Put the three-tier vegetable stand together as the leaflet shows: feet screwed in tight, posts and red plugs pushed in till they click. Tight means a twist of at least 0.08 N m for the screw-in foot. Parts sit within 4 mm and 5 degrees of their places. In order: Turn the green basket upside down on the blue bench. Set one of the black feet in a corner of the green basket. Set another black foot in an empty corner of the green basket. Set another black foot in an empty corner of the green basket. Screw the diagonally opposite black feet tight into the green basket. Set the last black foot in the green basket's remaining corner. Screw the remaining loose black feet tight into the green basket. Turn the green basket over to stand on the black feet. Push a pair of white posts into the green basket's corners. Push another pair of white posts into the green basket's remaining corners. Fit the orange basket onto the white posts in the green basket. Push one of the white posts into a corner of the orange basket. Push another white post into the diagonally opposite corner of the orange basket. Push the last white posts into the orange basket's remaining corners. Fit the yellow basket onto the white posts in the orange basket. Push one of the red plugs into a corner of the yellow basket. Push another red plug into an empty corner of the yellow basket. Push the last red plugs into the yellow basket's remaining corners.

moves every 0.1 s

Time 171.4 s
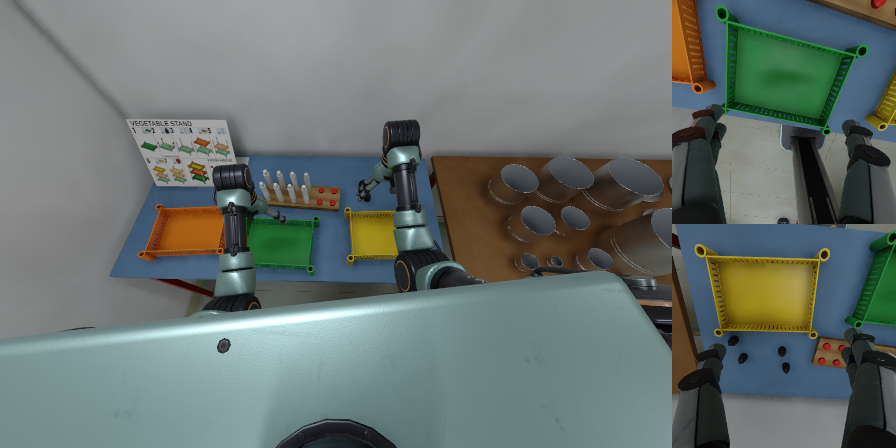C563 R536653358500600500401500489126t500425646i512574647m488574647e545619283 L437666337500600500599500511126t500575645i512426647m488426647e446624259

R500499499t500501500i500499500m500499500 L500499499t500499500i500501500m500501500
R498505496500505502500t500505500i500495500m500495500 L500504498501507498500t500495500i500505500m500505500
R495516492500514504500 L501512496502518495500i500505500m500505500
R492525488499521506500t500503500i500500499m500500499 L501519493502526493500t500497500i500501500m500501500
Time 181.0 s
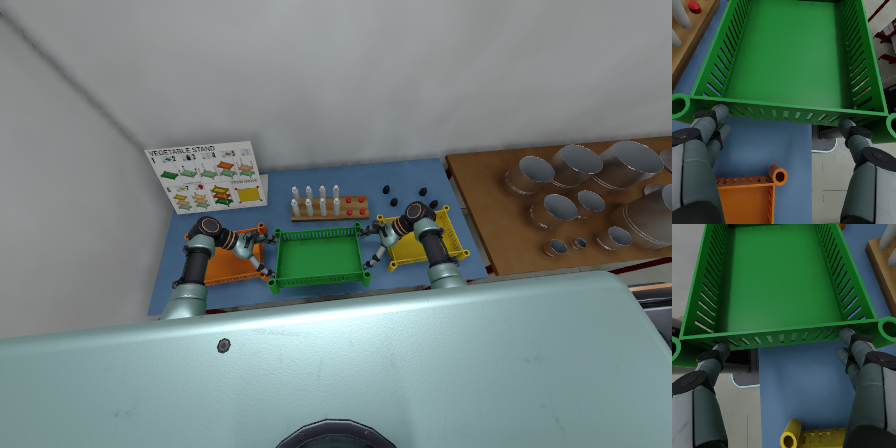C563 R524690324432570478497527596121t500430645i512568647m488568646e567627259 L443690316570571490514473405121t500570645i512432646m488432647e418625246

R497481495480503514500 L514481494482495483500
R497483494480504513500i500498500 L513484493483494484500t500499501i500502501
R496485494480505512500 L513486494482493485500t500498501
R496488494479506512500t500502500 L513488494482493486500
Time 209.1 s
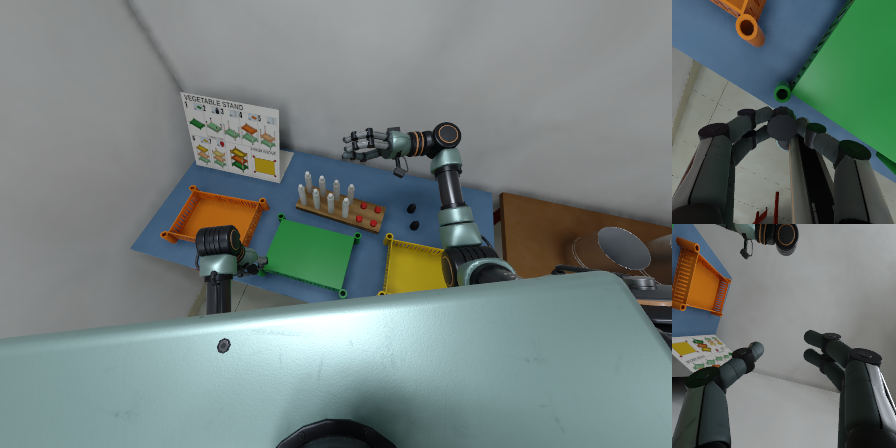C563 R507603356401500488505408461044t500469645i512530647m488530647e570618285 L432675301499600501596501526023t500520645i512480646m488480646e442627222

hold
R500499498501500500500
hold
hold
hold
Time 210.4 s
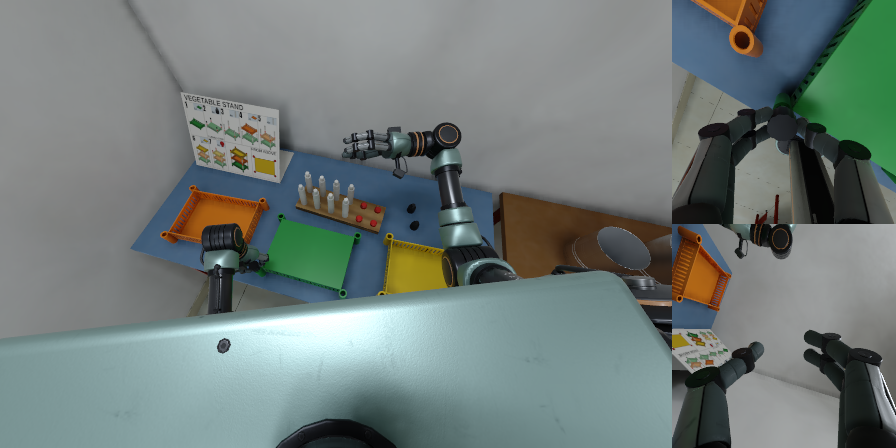C563 R507603356401500488505410457044t500469645i512530647m488530647e570618285 L431682306499600501596501526023t500520645i512480646m488480646e440628226

hold
Li500509497
L500502500
hold
L500501500500504500500
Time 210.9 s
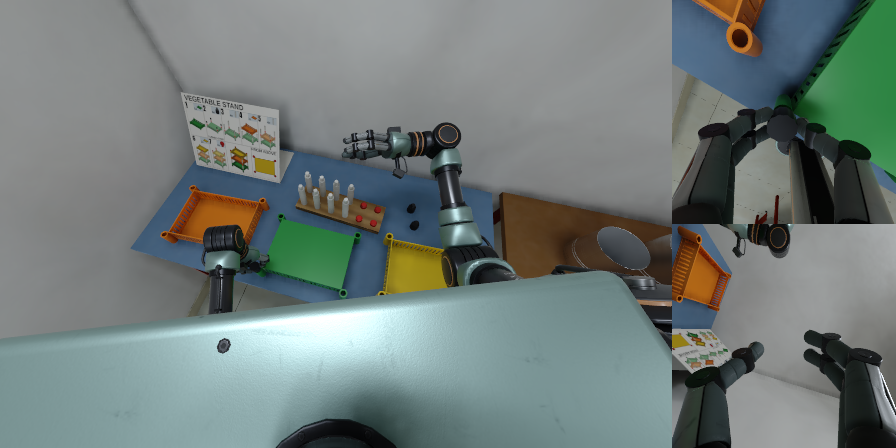C563 R507603356401500488505410457044t500469645i512530647m488530647e570618286 L431683306499600501596501526023t500520645i512481646m488480646e440628226

L500502499500523501500
L500502499500543501500
L500502499499552500500
L499502499499554500500
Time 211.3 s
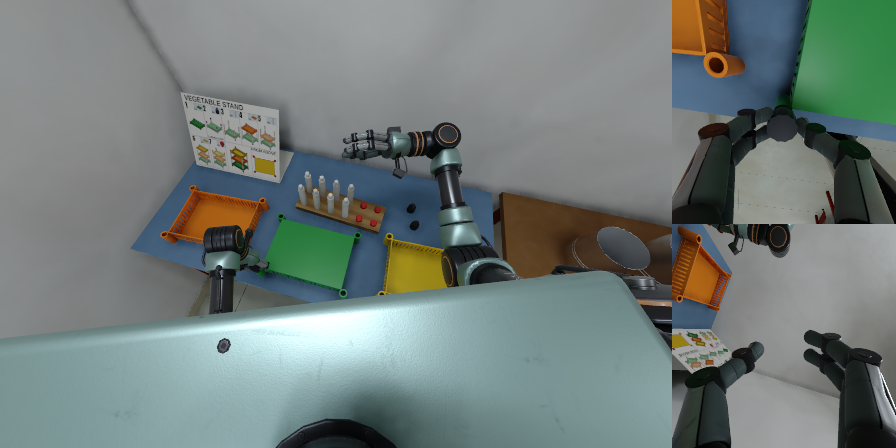C563 R506603356401500488505410457044t500469645i512530647m488530647e570618286 L431683306498600502599502484023t500520645i512481646m488480646e440628226

L499502499499556500500
L499502499499555500500
L498502499499556500500
L498502499499556499500
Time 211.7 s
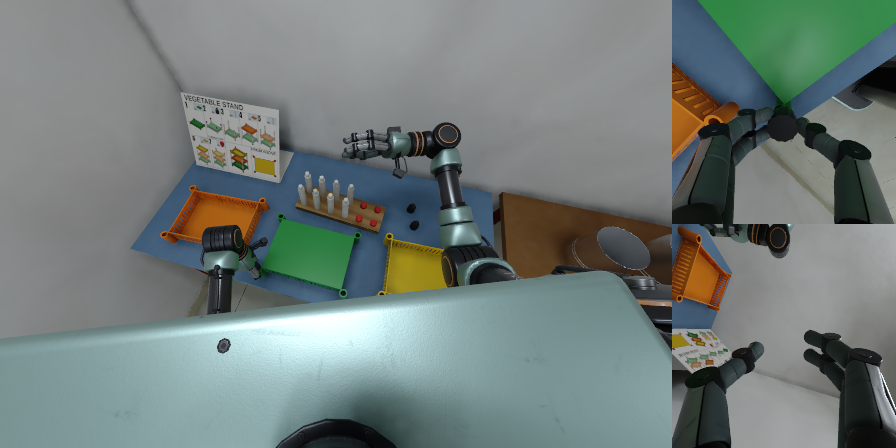C563 R506603356401500488505410457044t500469645i512530647m488530647e570618285 L430683306500600501547501412023t500520645i512481646m488480646e439628226

L498502499499555500500
L498502499500555500500
L498502499500556500500
L498502500500556500500
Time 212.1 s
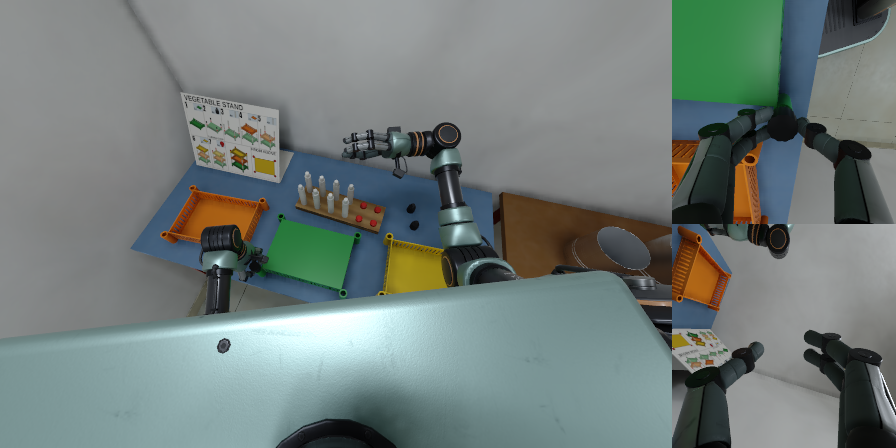C563 R506603356401500488505410457044t500469645i512530647m488530647e570618285 L430683305500600500467500406023t500520645i512481646m488481646e438628226

L498502500500555500500
L498502500500551500500t500493498i500506498m500505499
L499502500500533500500t500498499i500502499m500502499
L499502500500512500500t500501500i500499500m500499500
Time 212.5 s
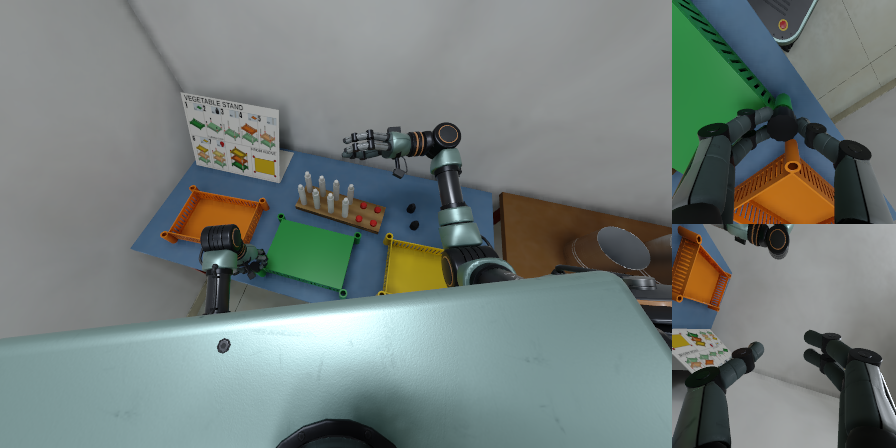C563 R506603356401500488505410457044t500469645i512530647m488530647e570618285 L430683306500600500416500445023t500521645i512480646m488480646e438628227

Lt500502500i500498500m500498500
L499501499t500503500i500497500m500497500
Lt500504500i500496500m500496500
Lt500505500i500495500m500495500
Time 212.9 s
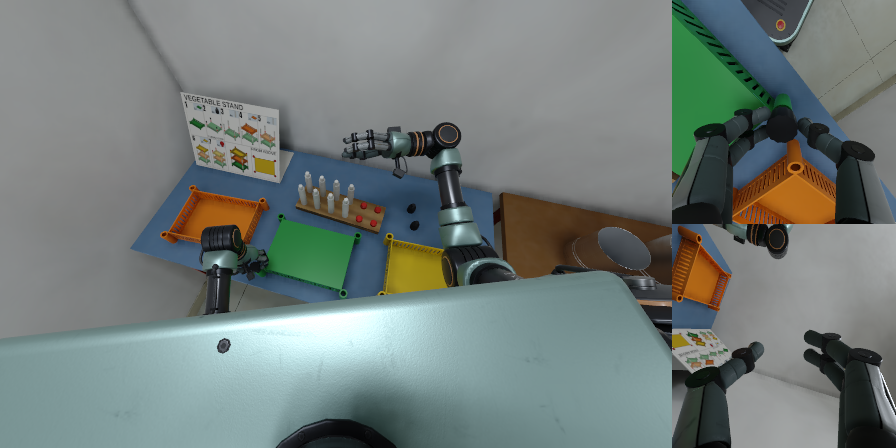C563 R507603356401500488505410458044t500469645i512530647m488530647e570618285 L430684305500600500414500449030t500524645i512477646m488477646e438628226

hold
hold
hold
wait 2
R502511504499502495500t500505500i500495500m500495500 L500486499
